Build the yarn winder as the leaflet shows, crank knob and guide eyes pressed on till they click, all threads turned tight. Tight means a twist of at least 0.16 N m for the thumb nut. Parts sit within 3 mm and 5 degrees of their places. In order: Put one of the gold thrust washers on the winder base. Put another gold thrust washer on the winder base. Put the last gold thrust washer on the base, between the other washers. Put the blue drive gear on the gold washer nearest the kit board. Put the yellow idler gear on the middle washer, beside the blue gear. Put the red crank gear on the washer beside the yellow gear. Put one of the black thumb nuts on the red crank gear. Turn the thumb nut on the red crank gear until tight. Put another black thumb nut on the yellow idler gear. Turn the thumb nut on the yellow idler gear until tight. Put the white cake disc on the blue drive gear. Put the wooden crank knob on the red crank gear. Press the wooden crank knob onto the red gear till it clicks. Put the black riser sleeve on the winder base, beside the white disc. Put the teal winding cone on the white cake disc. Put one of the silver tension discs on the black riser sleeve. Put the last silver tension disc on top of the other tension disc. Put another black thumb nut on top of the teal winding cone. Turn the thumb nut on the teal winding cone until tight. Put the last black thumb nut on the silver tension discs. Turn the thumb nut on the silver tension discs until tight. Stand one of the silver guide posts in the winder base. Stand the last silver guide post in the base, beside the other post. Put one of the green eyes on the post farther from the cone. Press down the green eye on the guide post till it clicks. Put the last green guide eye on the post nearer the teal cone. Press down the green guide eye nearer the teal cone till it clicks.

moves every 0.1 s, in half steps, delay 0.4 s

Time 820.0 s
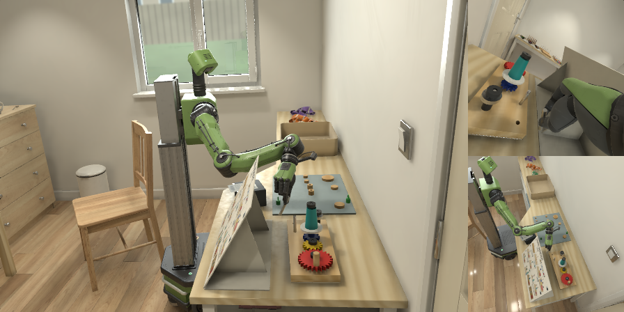C518 R538654576491597475457474413000t515537624i516556625m506545563r490543556e485636631

R509502490495528473500
R511508488494528474500
R509522490495524478500
R505530491496518485500
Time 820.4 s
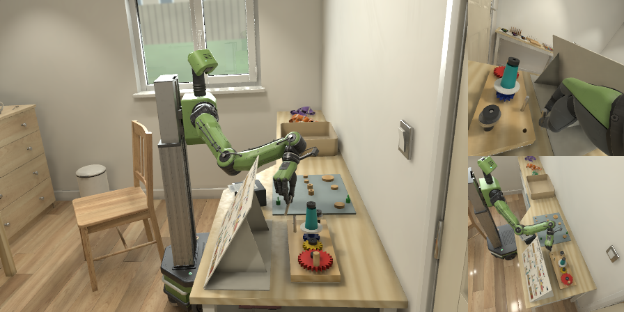C518 R540653574506597475436484425000t515537624i516556625m506545563r490543556e488635632

R502524496496510493500
hold
hold
hold
